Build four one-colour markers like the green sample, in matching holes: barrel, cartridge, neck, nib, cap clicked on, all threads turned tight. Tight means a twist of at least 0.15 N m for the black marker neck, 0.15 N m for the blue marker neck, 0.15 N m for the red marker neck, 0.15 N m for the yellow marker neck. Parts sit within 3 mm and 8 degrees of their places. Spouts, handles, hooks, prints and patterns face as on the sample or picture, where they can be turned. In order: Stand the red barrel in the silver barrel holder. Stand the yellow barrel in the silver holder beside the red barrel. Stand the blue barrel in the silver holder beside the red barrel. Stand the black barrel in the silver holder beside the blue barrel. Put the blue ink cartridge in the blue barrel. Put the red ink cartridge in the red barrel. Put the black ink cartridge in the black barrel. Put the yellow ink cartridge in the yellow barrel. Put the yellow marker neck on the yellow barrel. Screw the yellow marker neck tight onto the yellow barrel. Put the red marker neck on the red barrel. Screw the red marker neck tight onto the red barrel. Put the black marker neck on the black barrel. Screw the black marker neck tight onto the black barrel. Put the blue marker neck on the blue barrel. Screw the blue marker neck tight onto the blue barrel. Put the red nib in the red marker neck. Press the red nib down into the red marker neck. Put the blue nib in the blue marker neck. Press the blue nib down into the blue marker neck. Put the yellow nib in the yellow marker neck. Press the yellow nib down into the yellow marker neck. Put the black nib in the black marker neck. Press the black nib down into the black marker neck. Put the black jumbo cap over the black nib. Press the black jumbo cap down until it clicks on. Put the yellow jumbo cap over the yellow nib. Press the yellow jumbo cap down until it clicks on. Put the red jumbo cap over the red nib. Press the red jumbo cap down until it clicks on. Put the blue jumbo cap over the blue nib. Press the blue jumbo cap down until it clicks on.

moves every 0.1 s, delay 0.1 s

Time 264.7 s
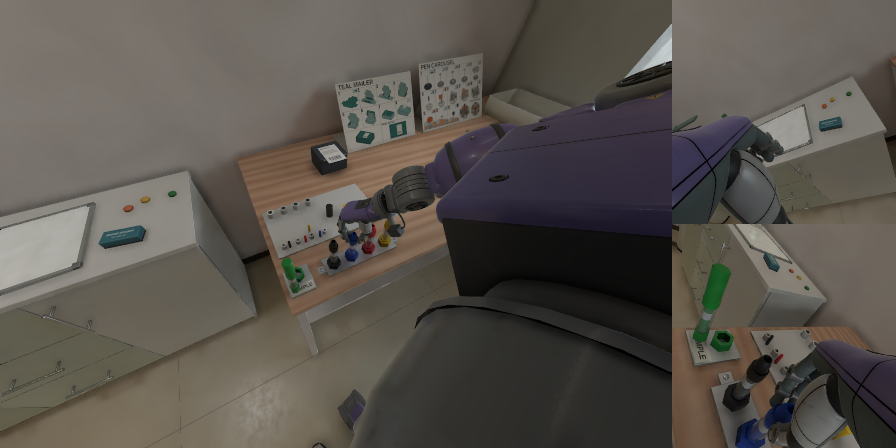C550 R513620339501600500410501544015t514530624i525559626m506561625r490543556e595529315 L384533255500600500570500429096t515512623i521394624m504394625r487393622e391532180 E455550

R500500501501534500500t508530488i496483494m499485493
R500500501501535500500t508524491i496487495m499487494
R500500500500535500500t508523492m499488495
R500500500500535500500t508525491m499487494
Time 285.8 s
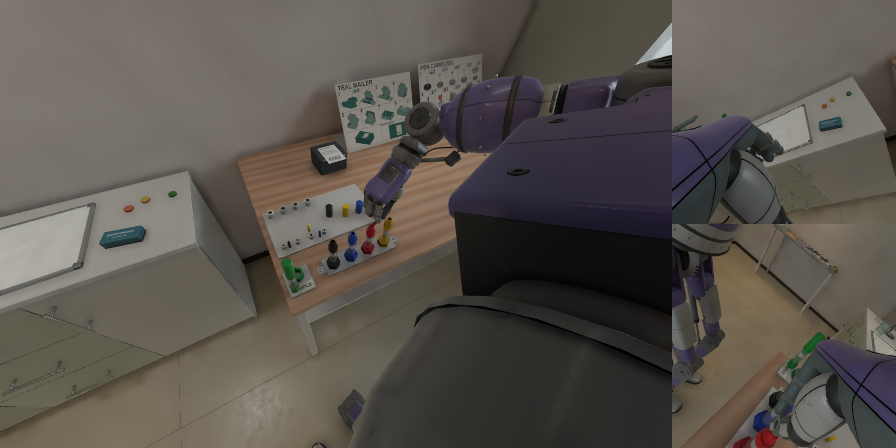C550 R529604342500600500423500436000t515538624i516555625m506544574r490540566e595527315 L383533256500600500570500429096t515512623i521394624m504394625r487393622e391532180 E455550

R501500499500490500500t500504500i501496500
Rt500502499
Rt500507497i501492497m500500498r500500498
Rt500506498i501493498m500500497r500500497
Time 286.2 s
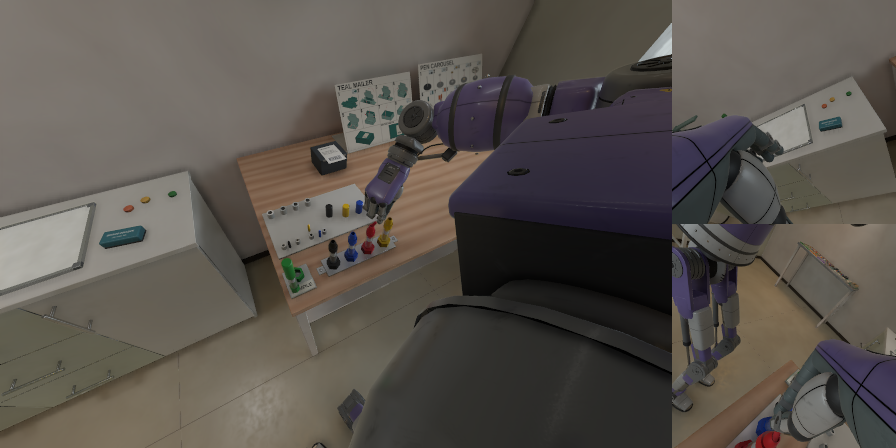C550 R530604342500600500431500427000t515540624i517553626m506544574r490540566e593528317 L383533256500600500570500429096t515512623i521394624m504394625r487393622e391532180 E455550

R500502500m500500497r500500497
R500509499m500500497r500500497
R500516499m500500497r500500497
R499516500t500505499i500496499m500500497r500501498
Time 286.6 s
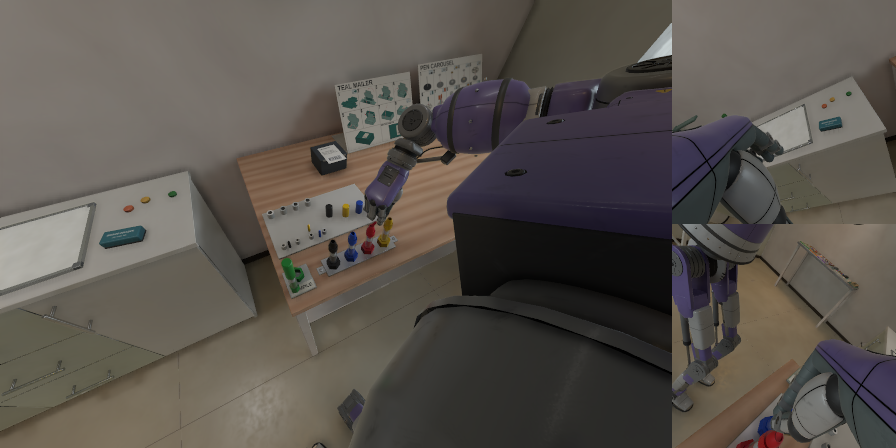C550 R530605342500600500431500428000t515541624i517551626m506544571r490540563e593528317 L383533256500600500570500429096t515512623i521394624m504394625r487393622e391532180 E455550

R499511501
R497505503
R494501505t501505498i501496499
R493499506t501504498
